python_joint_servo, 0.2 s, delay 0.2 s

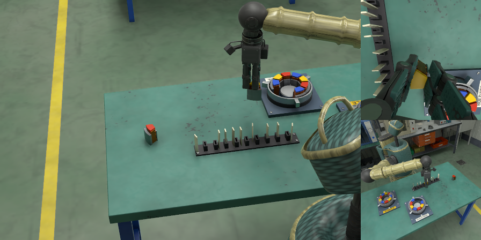R joints 127 47 73 95 116 98 2, 732 -255 164, 0 1 -100, 71 -71 0, 23. Torso joints 403. Base. Camera -492 737 1234, 68 -40 -61, -54 -84 -6
arm.servo_j([2.212, 0.816, 1.275, 1.664, 2.016, 1.709, 0.028])
arm.gripper.move(0.023)
torso.move(0.403)
base.move(0.000, 0.000, 0.000)

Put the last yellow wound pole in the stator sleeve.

arm.servo_j([2.235, 0.950, 1.227, 1.640, 1.956, 1.753, -0.119])
arm.gripper.move(0.000)
